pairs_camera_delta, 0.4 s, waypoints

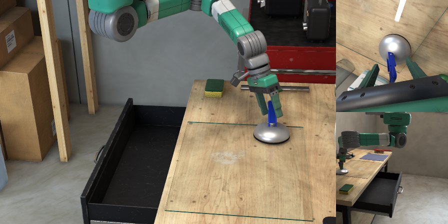R 327 0 1765, 31 93 21, -36 -9 93, 74. Base. Camera 1820, -4 -88 -47

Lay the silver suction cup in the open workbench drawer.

position x=+2 y=+8 z=-2 rotation rx=+5.6 ry=-36.0 rz=-8.0 grip=-4
